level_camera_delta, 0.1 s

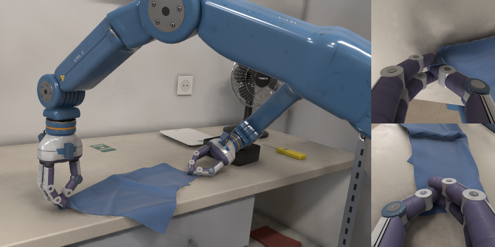R 54 355 995, -73 44 -53, -69 -47 55, 0, tips 0 2 144, 12 2 147, -12 6 147. L -242 344 721, 0 100 0, 70 0 71, 0, tips 0 4 145, 12 -4 148, -12 2 146. Camera 372, 2 21 98, 100 -8 0

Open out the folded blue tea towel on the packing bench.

R504503495494499492500t500510492i500489493m500488494 L495501507502500501500t500477486i500522488m500516491
